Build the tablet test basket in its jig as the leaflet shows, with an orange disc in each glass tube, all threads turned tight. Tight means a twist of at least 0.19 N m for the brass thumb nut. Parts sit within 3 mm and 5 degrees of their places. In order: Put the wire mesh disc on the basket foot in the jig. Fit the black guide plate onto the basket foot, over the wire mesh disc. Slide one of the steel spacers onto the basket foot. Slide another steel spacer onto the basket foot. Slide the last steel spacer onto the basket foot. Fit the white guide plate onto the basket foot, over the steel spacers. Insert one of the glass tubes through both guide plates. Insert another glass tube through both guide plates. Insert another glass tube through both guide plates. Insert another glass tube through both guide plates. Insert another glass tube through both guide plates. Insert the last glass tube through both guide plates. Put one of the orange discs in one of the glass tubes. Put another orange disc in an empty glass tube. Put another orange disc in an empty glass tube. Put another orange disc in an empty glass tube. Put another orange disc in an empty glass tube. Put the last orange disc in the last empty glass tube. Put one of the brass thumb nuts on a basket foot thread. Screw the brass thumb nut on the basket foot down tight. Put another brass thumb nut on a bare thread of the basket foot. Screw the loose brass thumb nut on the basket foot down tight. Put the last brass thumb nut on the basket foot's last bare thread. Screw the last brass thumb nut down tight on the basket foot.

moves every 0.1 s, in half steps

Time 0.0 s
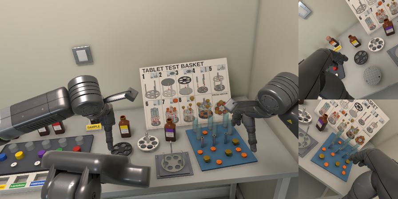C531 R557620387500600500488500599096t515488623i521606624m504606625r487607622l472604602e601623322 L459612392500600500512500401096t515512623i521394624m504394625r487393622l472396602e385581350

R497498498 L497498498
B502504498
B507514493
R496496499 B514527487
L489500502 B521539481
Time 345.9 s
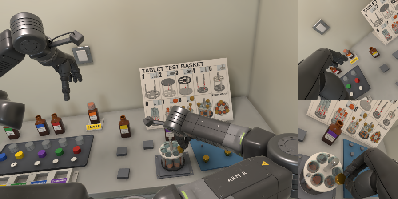C531 R514652416501600501532499595000t510544621i519561628m504554626r491541557l478541551e560595335 L433579411500600500498500400096t515512623i521394624m504394625r487393622l472396602e361567383

R487510498499540502500
R486508499499540502500
R486510499499532502500
hold
R487510501499504502500
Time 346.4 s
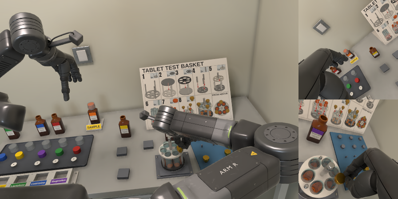C531 R514652415501600501558499582000t511547619i518560627m504555626r491541557l478541551e557593342 L433579410500600500498500400096t515512623i521394624m504394625r487393622l472396602e361567383

hold
hold
Rt507504499i500492498m500502500
Rt502501500i500497499m500501500
Rt500499500i500501500
Ri500501500
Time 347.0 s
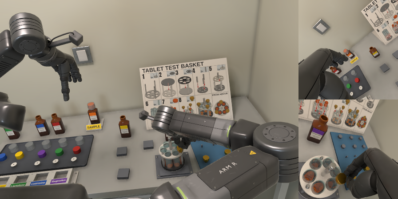C531 R513653415501600500558499582000t508548618i518563628m504557626r491541557l478541551e556593342 L432579411500600500498500400096t515512623i521394624m504394625r487393622l472396602e361567383

Rt503497501i500501500m500501500
Rt504495502m500502500
Rt506488504i500505499m500506500r500500502l500500501
Rt509478506i502506497m501508499r500499504l501498503
Rt510473507i504505497m502507499l501499505
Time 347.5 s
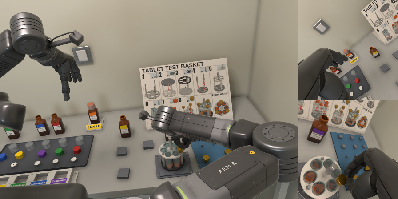C531 R514653416501600501558499582007t507544618i519568626m504564626r491540560l478540553e556593342 L433579411500600500498500400096t515512623i521394624m504394625r487393622l472396602e361567383

Rt512473507i505498499m502501499r499500506l500499503
Rt515468506i503499500m502502500r499501504l500500502
R486508495499496502500t517467506i502499501r499501503l500500502
R485510494499474502500t520466505r500500502
R492506497500444500500t511486502i501500500l501500503
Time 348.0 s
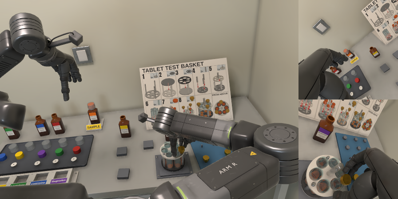C531 R512654416500600500547500588044t524508625i523568626m506567625r490540565l478539557e557594341 L432579411500600500498500400096t515512623i521394624m504394625r487393622l472396602e361567383

R501498498500426500500t496511500l500500502
R502496497502420501500t491519500
R501496498502420501500t492516499l500500501e518498451
R498496499502420501500
R494494501503442500500
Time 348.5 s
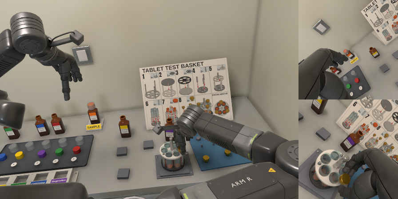C531 R513654416500600500481500598026t516525625i524567625m506567625r490540566l479539559e562594328 L433579411500600500498500400096t515512623i521394624m504394625r487393622l472396602e361567383

R497498500503472500500
Rt499501500
R500498497500500500500
hold
hold
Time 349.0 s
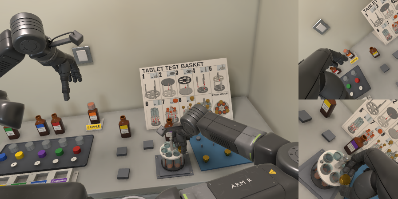C531 R512654416500600501475499597026t515526625i524567625m507567625r490540566l479539559e562595327 L433579411500600500498500400096t515512623i521394624m504394625r487393622l472396602e361567383

Rt500510500i498492500m497490500
hold
Ri498492500m498492500
R498498499t501514498i498491499m500491498
Rt502521495i498491499m501488496
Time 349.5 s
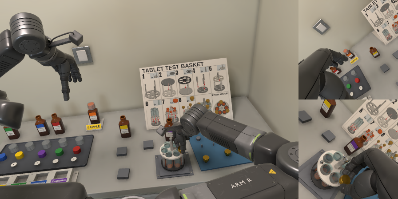C531 R512654416500600501475499597017t514529626i522562627m503561627r490540566l479539559e562595327 L433579411500600500498500400096t515512623i521394624m504394625r487393622l472396602e361567383

Rt503527492i498489498
Rt503529490i498488497
Rt503530490
Rt503531489
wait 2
R500500500498514499500
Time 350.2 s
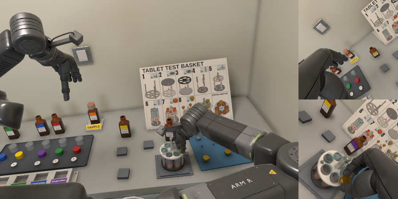C531 R512653416500600501475499597016t513531626i520563628m503561628r490540566l479539559e562595327 L433579411500600500498500400096t515512623i521394624m504394625r487393622l472396602e361567383

R500500500498526499500
R498502499500532500500
R498502499500532500500
R500500497500532500500
R500502497498534499500
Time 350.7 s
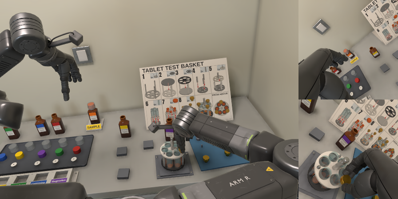C531 R512653416500600501502499600016t509532626i520562628m503563628r490540566l479539559e562595329 L432579411500600500498500400096t515512623i521394624m504394625r487393622l472396602e361567383

R500502497498534499500
R500500500498532499500
R498500499500520500500
hold
hold
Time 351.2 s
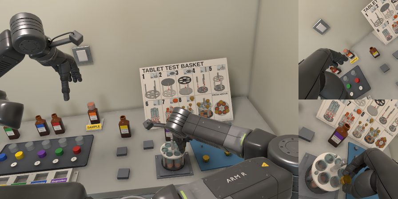C531 R512653416500600501519499598016t508532625i520562628m503563628r490540566l479539559e561595333 L433579411500600500498500400096t515512623i521394624m504394625r487393622l472396602e361567383

hold
Rt504502500i499494499m501493498
Rt500499500i500499500m500499500
Ri500501500m500501500
Rt500501499i500502500m499503500
Rt500500499i499503499m499504500
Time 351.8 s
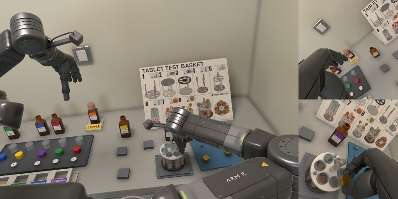C531 R512654416500600501519499598021t509529626i520564628m503565628r490540566l479539559e561595333 L433579411500600500498500400096t515512623i521394624m504394625r487393622l472396602e361567383

Rt500499500i499503500m499504500
Rt503495499i500507498m501506498
Rt505496499i503504498m503503498
Rt505499499i503501498m503500498
Ri503498500m502498499
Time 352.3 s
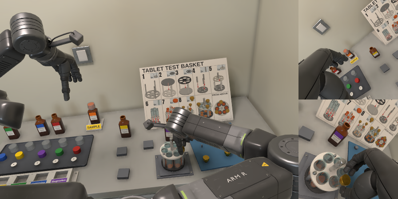C531 R512654416500600501519499598028t513525624i522568625m505569626r490540566l479539559e561595333 L433579411500600500498500400096t515512623i521394624m504394625r487393622l472396602e361567383

Rt502502500i502498500m501497499
hold
hold
R500498497500498500500m500501500
R500498497500494500500m500501500
R500498497500474500500
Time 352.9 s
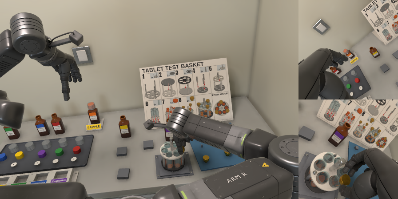C531 R513654416500600500518500598025t515527624i524567625m506567625r490540566l479539559e561595332 L433579411500600500498500400096t515512623i521394624m504394625r487393622l472396602e361567383

R497498498500452500500
R497498498500440500500
R498496499500444500500
R498496499501464498500
hold
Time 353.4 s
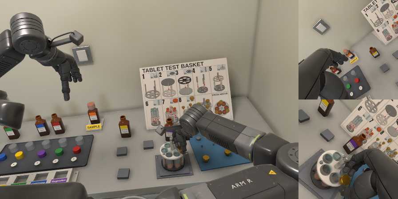C531 R512654416500600500476500597025t515527624i524567625m506567625r490540566l479539559e562596327 L433579411500600500498500400096t515512623i521394624m504394625r487393622l472396602e361567383

R498498499500496500500
hold
hold
hold
Rt500510500i497492500m498490500
hold
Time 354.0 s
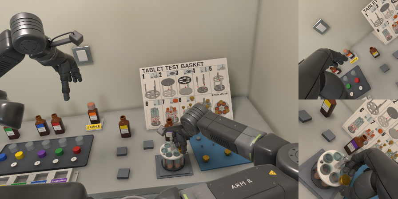C531 R513654416500600500474500597023t515528625i523566626m505566625r490540566l479539559e562596327 L433579411500600500498500400096t515512623i521394624m504394625r487393622l472396602e361567383

Rt500513499i498492500
Rt501519497i499490499m500492499
Rt502525494i499489498m500489497
Rt504530491i499487497m500488496
Rt503530490
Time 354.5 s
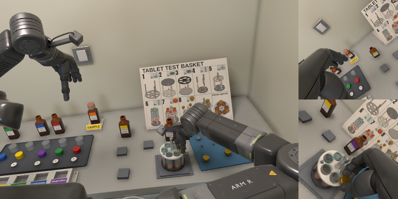C531 R512653415500600500474500597016t514531627i521562628m502561627r490540566l479539559e562596327 L433579411500600500498500400096t515512623i521394624m504394625r487393622l472396602e361567383

Rt503528490
Rt503527491
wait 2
R498500499500514500500
R498500499500526500500e499494504
R498502499500532500500
R498502499500532500500
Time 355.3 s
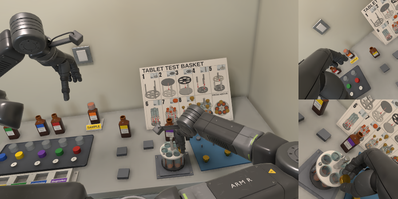C531 R512653415500600501488499599015t512531626i522562628m502561628r490540566l479539559e562595328 L433579411500600500498500400096t515512623i521394624m504394625r487393622l472396602e361567383

R498500499498532499500
R498500499498534499500
R500500500500534500500
R500500500501530498500
R498500499500520497500
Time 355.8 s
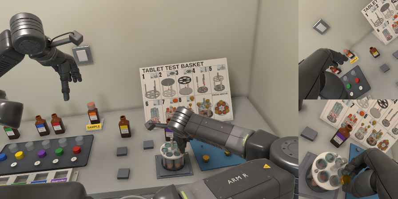C531 R512653416500600501516499599014t508532626i522561627m502562628r490540566l479539559e561595332 L432579411500600500498500400096t515512623i521394624m504394625r487393622l472396602e361567383

hold
hold
hold
Rt504502500i499494499m501493498
Rt500499500i500499500m500499500
Ri500501500m500501500
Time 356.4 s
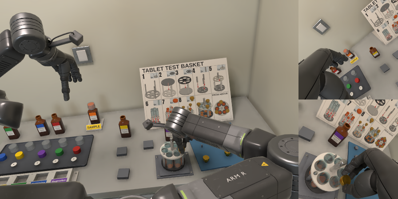C531 R512653416500600501519499598017t507530626i522561628m502561628r490540566l479539559e560595333 L433579411500600500498500400096t515512623i521394624m504394625r487393622l472396602e361567383

Rt500501500i500503500m499503500
Rt500500499i499503500m499503500
Rt500498500i499503500m499503500
Rt504494499i500505499m501506499
Rt506495499i501505498m503505498
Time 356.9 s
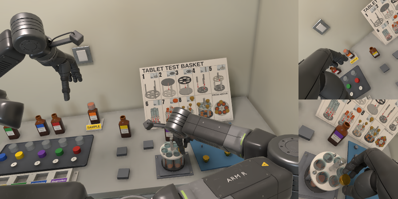C531 R513654416501600500520500598023t508528626i522566628m501566628r490540566l479539559e560595333 L433579411500600500498500400096t515512623i521394624m504394625r487393622l472396602e361567383

Rt506498499i502502498m503502498
Rt504501500i501499499m503498499
Rm502498499
Rt501502500i500498500
hold
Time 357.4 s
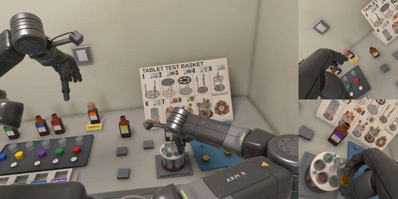C531 R512654416501600500520500598025t514527625i523566626m506567625r490540566l479539559e560595333 L433579411500600500498500400096t515512623i521394624m504394625r487393622l472396602e361567383

hold
R500498497500498500500t501500500i501501500m501500500
R500498497500492500500
R500498497500474500500
R497498498500452500500
R497498498500442500500
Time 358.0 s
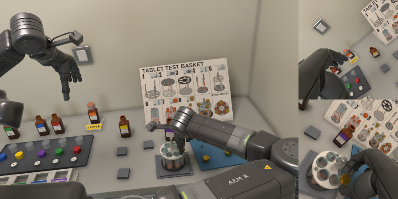C531 R513654415501600500507500600025t515527625i524567626m507567625r490540566l479539559e561595330 L433579411500600500498500400096t515512623i521394624m504394625r487393622l472396602e361567383

R498496499502442501500
R498496499502462501500
hold
hold
hold
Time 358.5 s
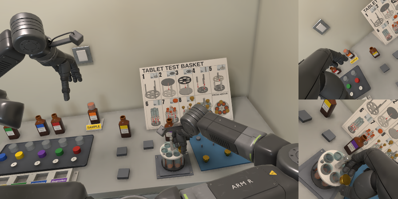C531 R512654416500600500475500597025t515527625i524567626m507567625r490540566l479539559e562596327 L433579411500600500498500400096t515512623i521394624m504394625r487393622l472396602e361567383

hold
R504478498500498500500t500495500i500504500m500505500
R514458501500492500500t500494500i500505500
R539456508500482500500m500505500
R561472512500472500500e505492486
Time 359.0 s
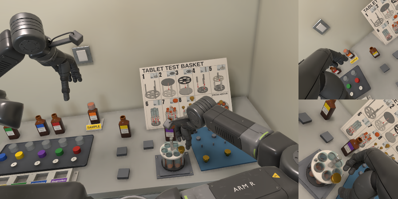C531 R518648417500600500466500594035t515522625i524572626m507572625r490540566l479539559e563595325 L432579411500600500498500400096t515512623i521394624m504394625r487393622l472396602e361567383

R577490516500466500500
R582502517500462500500
R582514517500460497500
R582516517501460498500
R580524516501462498500
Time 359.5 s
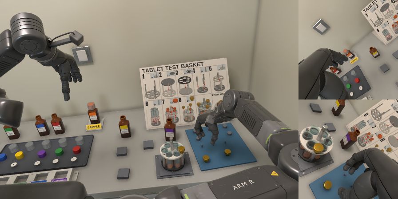C531 R539650421500600500438500578036t515521625i524572626m507573625r490540566l479539559e562595327 L433579411500600500498500400096t515512623i521394624m504394625r487393622l472396602e361567383

R580530516501462498500
R582542517501460498500
R577550516500462500500e470520572
R559556510500472500500e471522565
R537550507501484498500e476522547
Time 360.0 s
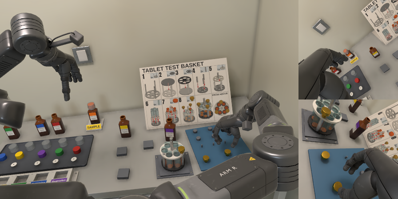C531 R557663425499600500418499557036t515521625i524572626m507573625r490540566l479539559e557600342 L433579411500600500498500400096t515512623i521394624m504394625r487393622l472396602e361567383

R519532501501492498500
hold
hold
hold
hold
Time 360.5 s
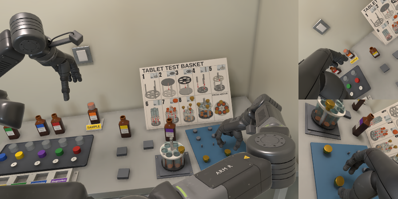C531 R559666425499600500416499555036t515521625i524572626m507573625r490540566l479539559e555602345 L433579411500600500498500400096t515512623i521394624m504394625r487393622l472396602e361567383

R496510499
R493524500
R494530498
R497526498
R500516497
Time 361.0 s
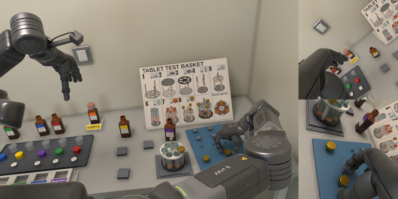C531 R558672426500600500416500555036t515521625i524572626m507573625r490540566l479539559e554604346 L433579411500600500498500400096t515512623i521394624m504394625r487393622l472396602e361567383

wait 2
R497496498
hold
Rt500508500i500493500m500495500
hold
Ri500493500m500495500
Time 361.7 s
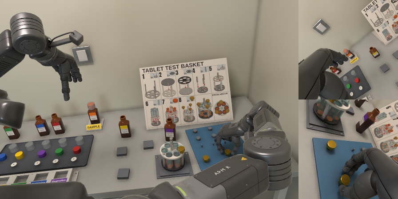C531 R558672426500600500416500555025t515527625i524566626m507568625r490540566l479539559e554605346 L433579411500600500498500400096t515512623i521394624m504394625r487393622l472396602e361567383

Rt500506500i499493500m500495500
Rt500505500i500493500m500495500
Rt500500499i500493499m500495500
Ri500499499m500495500
Rt501507498i499496498m500499499
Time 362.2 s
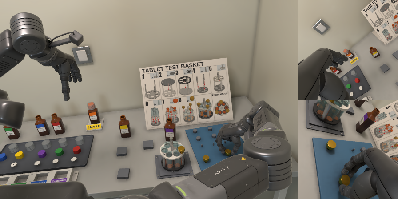C531 R559672426500600500416500555020t515527625i524561626m507562626r490540566l479539559e554605346 L433579411500600500498500400096t515512623i521394624m504394625r487393622l472396602e361567383

Rt501513498i499495499m500499499r500500499l500500499
Rt501516497i499493499m499498499r500500497l501500497
R497480498t501512498m499497499
R494454498501498498500m499496498r500500497
R483428500501490498500m500495498r500500497l500500498
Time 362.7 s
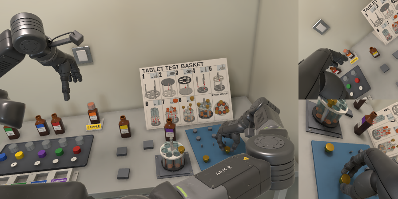C531 R558667426500600500416500554017t514531625i525562627m506564625r490540563l479539557e555603345 L433579411500600500498500400096t515512623i521394624m504394625r487393622l472396602e361567383

R466412500500478500500t502510497l500500498
R453412501500470500500e493464517
R444426502500464500500t503512496i498492497r500500497l500501498
R440442504500462500500t503513496m500495498l500501498
R440456501498462499500t503514496i498491497r500501497l500501498
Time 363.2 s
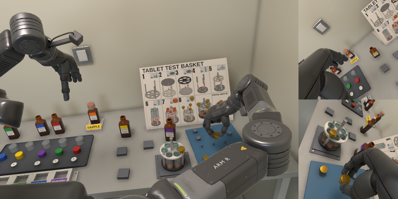C531 R546649427500600501404500528017t514531625i524562626m506563625r490540559l479540553e553596348 L432579411500600500498500400096t515512623i521394624m504394625r487393622l472396602e361567383

R442462502498462499500t502512497i498492497m500496498l500501498
R442466502500462500500t502510498i498493498m500497499
R442472502500462500500r500501499
R441476500500462500500
R440478501500462500500t502511497r499502499
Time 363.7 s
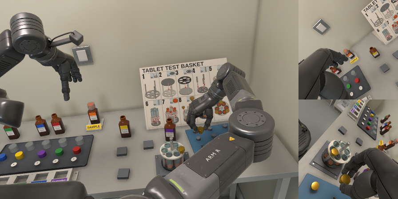C531 R531642428500600501400501494017t515530625i524562626m506563625r490541557l478541552e547593356 L433579411500600500498500400096t515512623i521394624m504394625r487393622l472396602e361567383

R442480502499462502500e467490535
R442484502499462502500e465488539
R443488501500462500500
R442488502500462500500
R440492501500462500500
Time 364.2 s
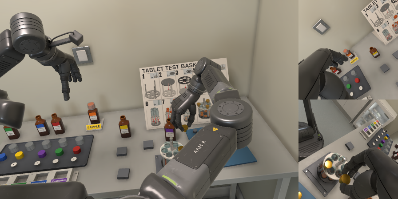C531 R517639429500600500408500461017t515530625i524562626m506563625r490543556l478541552e539591365 L433579411500600500498500400096t515512623i521394624m504394625r487393622l472396602e361567383

R440498501500462500500
R443502501500462500500
R450510501498466499500
R457520501500474500500
R473536500500484500500e478510514
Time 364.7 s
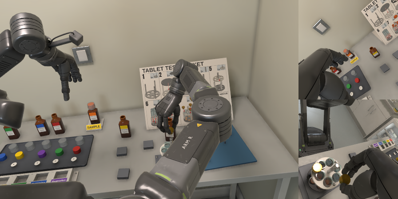C531 R504643430500600500423500436017t515530625i524562626m506563625r490543556l478541552e530593373 L432579411500600500498500400096t515512623i521394624m504394625r487393622l472396602e361567383

R487546498
R497540498
R498522496
hold
hold
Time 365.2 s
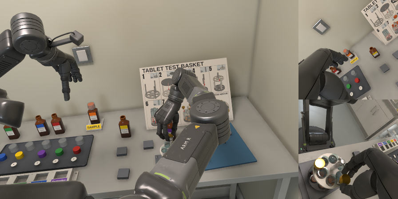C531 R503650430500600500424500435017t515530625i524562626m506563625r490543556l478541552e529595374 L433579411500600500498500400096t515512623i521394624m504394625r487393622l472396602e361567383

hold
R500502500
R503508502
R502510501
R500508500
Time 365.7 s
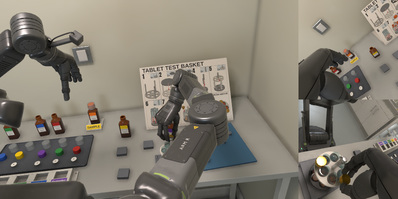C531 R504652430500600500424500435017t515531625i524562626m506563625r490543556l478541552e528596374 L433579411500600500498500400096t515512623i521394624m504394625r487393622l472396602e361567383

R497506498
R498508496t501510498i499492498
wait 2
Rt501512497m500496499
Rt501513496i498492497m500496498
R498500499501498498500t501514496i498491497m500495498
Rl500501499
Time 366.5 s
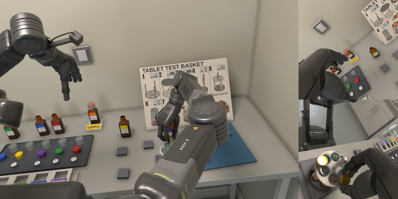C531 R504653430500600500424500435017t514530625i524562626m506563625r490543556l478541552e528597374 L433579411500600500498500400096t515512623i521394624m504394625r487393622l472396602e361567383

R498498499r500501499
R498498499500526500500
R498500499500570500500
R500500497502604501500e592492423
R501498496502616501500
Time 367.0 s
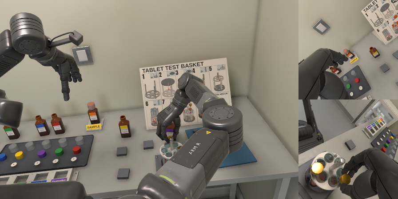C531 R504653430501600500404501470017t514531625i524562626m506563625r490543556l478542551e538597366 L433579411500600500498500400096t515512623i521394624m504394625r487393622l472396602e361567383

R500498497502618501500
R498498499500616500500
R497498498502594501500t504513496e546476437
R497498498502552501500
Rt504512497
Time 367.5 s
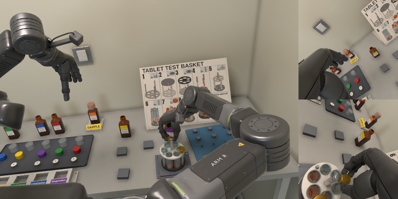C531 R504653430500600500414500551017t513531625i524561626m506564625r490543556l478542551e553593349 L432579411500600500498500400096t515512623i521394624m504394625r487393622l472396602e361567383

Rt504510498i498493498m500496499
hold
Rt503509498i499494498m500497499
R498498499500498500500t501503499i500498499m500499499
R498500499500492500500t499500500i501500500m500501500
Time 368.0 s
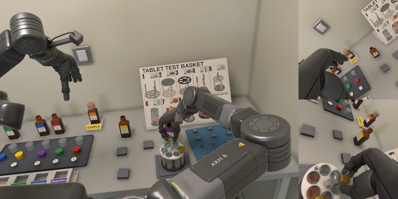C531 R504653430500600500414500552018t514530625i524562626m506564625r490543556l478542551e553593349 L433579411500600500498500400096t515512623i521394624m504394625r487393622l472396602e361567383

R498500499501456498500t499499500i500501500m500501500
R498500499501414498500t499498500i499502500m500502500
R497498500500388500500t500497500i499502500m500502500
R496498499500382500500t500496500i499502500m500503500
R497496498500384500500i500502500
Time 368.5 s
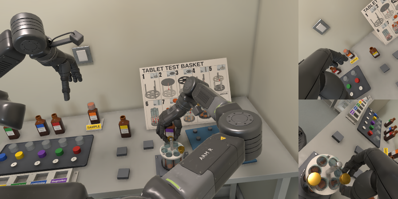C531 R504653430500600500400500494024t513527625i524565626m506566625r490543556l478542551e542597363 L433579411500600500498500400096t515512623i521394624m504394625r487393622l472396602e361567383

R496496495498388499500m500500499e400500581
R496494495498424499500t501500499i500502499m500498500r500499502l500499501
R497494498501468498500t501501499i500500499r500498506l501497503
Rt501502500m500499501r500498504l501498506
Rr500499507l501499504
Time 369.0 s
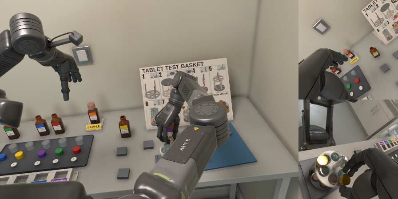C531 R504653430499600500424500435025t514526624i524567625m506566625r490541560l478540554e529597374 L432579411500600500498500400096t515512623i521394624m504394625r487393622l472396602e361567383

Rt501501500r500499505l500500502
Rt501504500i500496500m500497500r500499505l500499504
R496496499498502499500t501508498i499497499m500496498r500500502
R497496498500524500500t500502500i500499500m500498500r500500501
R497498498501566498500t500504499i500499500m500498499e558494458
